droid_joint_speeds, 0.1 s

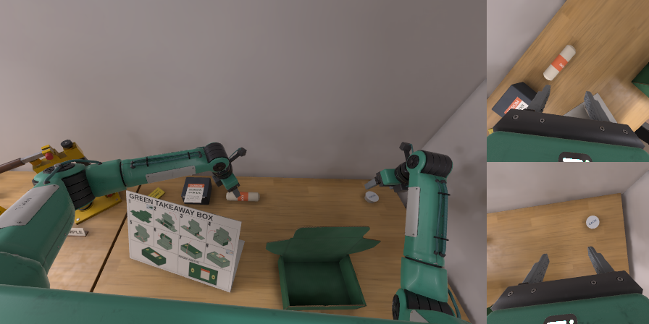R joints 18 21 14 98 22 -101 -14, 602 -464 1125, 33 2 -94, 9 -100 1, 79. L joints 61 32 -84 97 61 -69 9, 588 82 1081, 16 -19 -97, -83 -56 -3, 69. Torso joints 943. Base. Camera 135 5 1732, 67 5 -74, 7 -100 0

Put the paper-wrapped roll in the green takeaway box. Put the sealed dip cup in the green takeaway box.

[0.12, 0.06, -0.01, -0.74, 0.01, 0.56, -0.26, 0.28, 0.04, -0.33, -0.21, -0.79, 0.38, 0.31, -1.10, 0.37, -0.004, 0.000, 0.000, 0.00]
